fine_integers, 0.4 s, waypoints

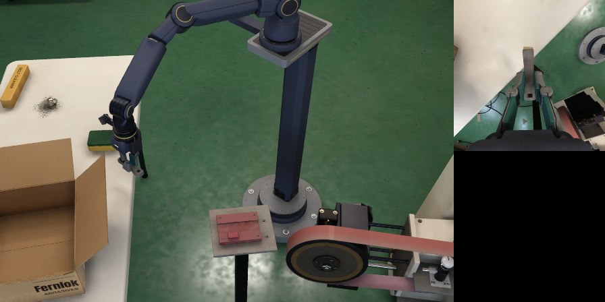R 678 -99 818, 0 -7 -100, -100 -2 0, 15. Camera 1256 800 1960, -51 -46 -73, -66 75 -1
67813,-9859,81799,22080,-21651,749,1452

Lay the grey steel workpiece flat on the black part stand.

67645,-8435,82189,22196,-21573,773,29
